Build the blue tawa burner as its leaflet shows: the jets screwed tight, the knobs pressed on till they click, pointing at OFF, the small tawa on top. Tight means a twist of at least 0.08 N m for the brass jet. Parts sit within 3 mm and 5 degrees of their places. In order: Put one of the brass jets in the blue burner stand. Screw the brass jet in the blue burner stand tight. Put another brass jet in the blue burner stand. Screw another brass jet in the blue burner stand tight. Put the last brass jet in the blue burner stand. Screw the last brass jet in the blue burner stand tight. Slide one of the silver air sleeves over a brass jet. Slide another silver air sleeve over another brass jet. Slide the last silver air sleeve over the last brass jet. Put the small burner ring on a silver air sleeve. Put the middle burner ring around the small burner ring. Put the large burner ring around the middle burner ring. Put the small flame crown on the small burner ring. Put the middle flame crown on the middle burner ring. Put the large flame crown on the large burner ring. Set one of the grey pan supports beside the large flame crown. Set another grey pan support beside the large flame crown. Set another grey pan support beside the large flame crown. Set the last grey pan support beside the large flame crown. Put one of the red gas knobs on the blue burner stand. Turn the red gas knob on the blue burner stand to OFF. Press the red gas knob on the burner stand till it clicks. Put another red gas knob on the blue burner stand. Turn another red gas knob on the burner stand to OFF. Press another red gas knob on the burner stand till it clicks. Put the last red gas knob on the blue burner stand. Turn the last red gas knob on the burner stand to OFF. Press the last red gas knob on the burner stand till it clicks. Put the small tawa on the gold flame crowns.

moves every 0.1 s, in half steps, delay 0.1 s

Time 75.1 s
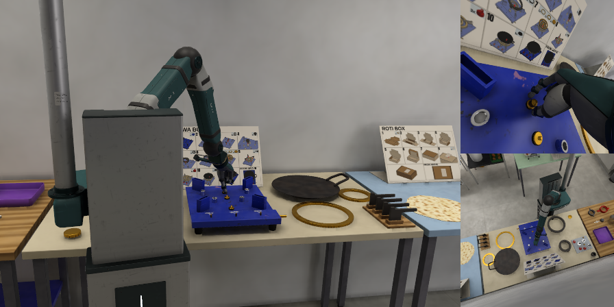C515 R496647650500600500554500584000t503536624i528556625m506545571e462515591

Rt513515497i493485495
Rt513509498i495491496
hold
Rt513510497i496490495
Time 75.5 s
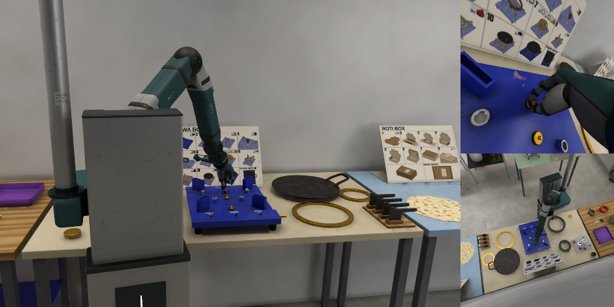C515 R496647650500600500554500584000t506537624i524553625m506545571e462515591

Rt513512496i496490495
Rt513513495
Ri496488495
Rt514514494
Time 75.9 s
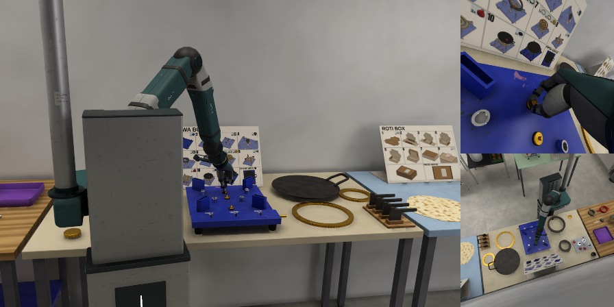C515 R495647650500600500554500584000t507536624i521555625m506545571e462515591

R502500498t514515495
hold
Rt509497501i496505500
Rt509494501i496508500
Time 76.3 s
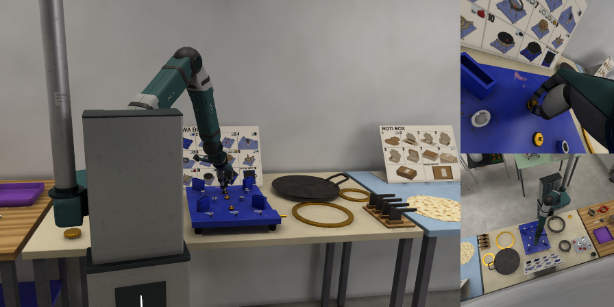C515 R495647650500600500554500584002t508534623i518557625m506545571e462515591

Rt508494501i497507500
Rt498497500i503503500
Rt491501500i509499500
Rt487505500i512496500
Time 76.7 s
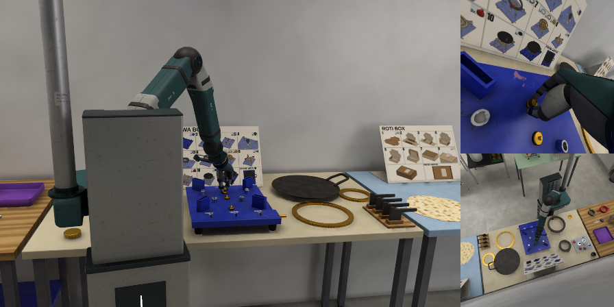C515 R496647650500600500554500584010t511529624i520563625m506545571e462515591

Rt490507500i509494500
Rt498509499i502492499
Rt508512498i496487497
Rt512515497i493484495
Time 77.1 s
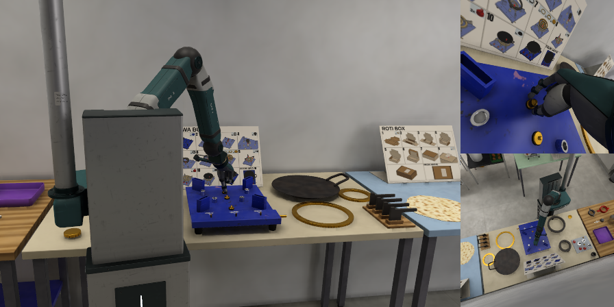C515 R496647650500600500554500584000t503537624i527555625m506545571e462515591

Rt514509498i495490496
hold
Rt513510497i496490495
Ri496489495
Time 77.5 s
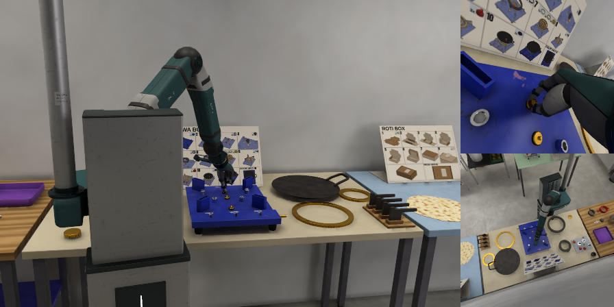C515 R496647650500600500554500584000t507537624i524554625m506545571e462515591

Rt513512496
Rt513513495i496488494
Rt513514494
Ri497487494
Rt514516495
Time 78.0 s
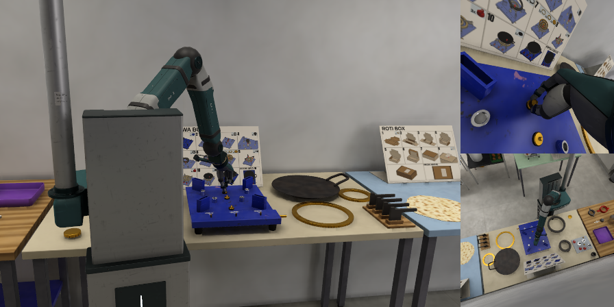C515 R495647650500600500554500584000t507535623i519556625m506545571e462515591

Rt510514496i500487495
Rt509506498i499496498
Rt509496500i498505500
Rt510494501i498508501
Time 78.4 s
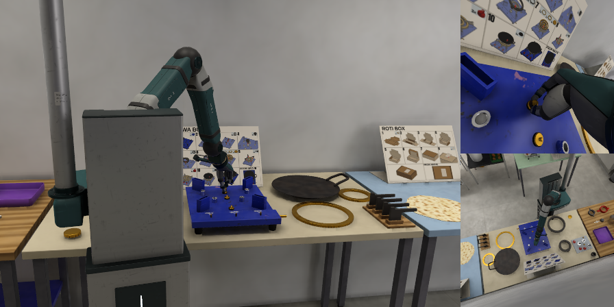C515 R495647650500600500554500584004t509533623i516558625m506545571e462515592

Rt507495501
Ri500503500
Rt499499500
hold
Rt500501500
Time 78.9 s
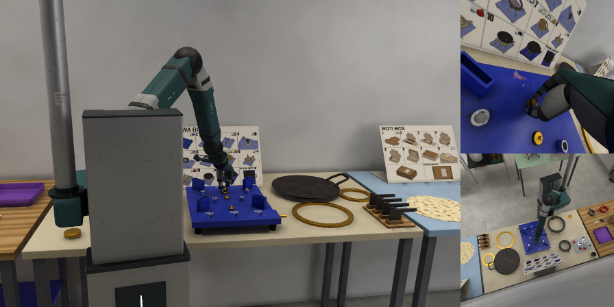C515 R496647650500600500554500584011t516528624i516564625m506545571e462515591

Rt499500500i499501500m500500502
hold
Rt500498500i500503500
Ri500503500m500499501
R500502500
Rm500499501
R500502500
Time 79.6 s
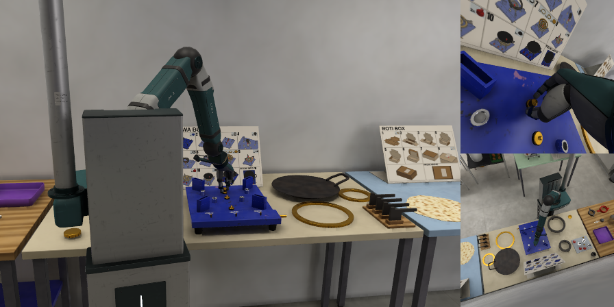C515 R496647650500600500554500584014t515527624i515567625m506544573e462515591

hold
hold
R500502500
hold
hold
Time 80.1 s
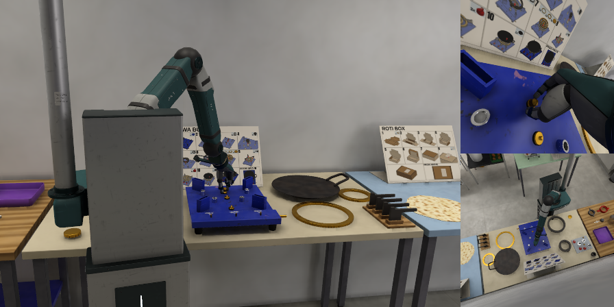C515 R496648650500600500554500584013t515527624i515567625m506544574e463516592

R500500500
R500502500
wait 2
R500500500
R500502500
hold
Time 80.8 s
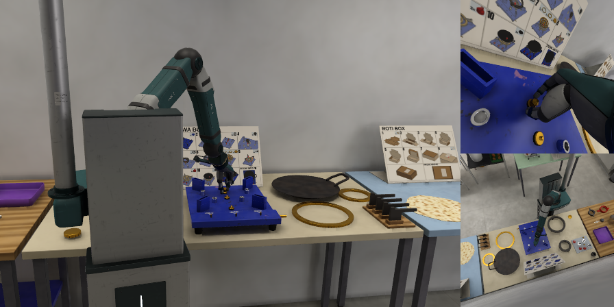C515 R496648650500600500554500584013t515527624i515567625m506544574e463516592

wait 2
R500498500
R500496500
R498496500
R498496500
